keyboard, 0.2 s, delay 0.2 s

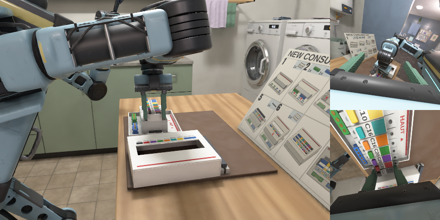R -34 264 705, 4 95 -32, 99 1 15, 44. L -118 2 905, 58 7 -81, -81 -7 -59, 110. Base. Camera 344, 0 33 94, 100 1 0

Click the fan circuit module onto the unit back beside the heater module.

R> f2 x9
